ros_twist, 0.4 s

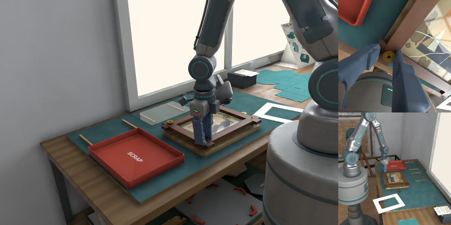R 331 190 72, 2 -6 -100, 51 -86 6, 32. Base. Camera -416 672 557, 83 -39 -40, -45 -89 -6

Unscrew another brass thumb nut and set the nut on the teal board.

twist: {linear: {x: -0.007, y: -0.009, z: 0.002}, angular: {x: 0.00, y: 0.00, z: -0.74}}
gripper: {position: 0.032}
cmd_vel: {linear: {x: 0.000, y: 0.000}, angular: {z: 0.000}}
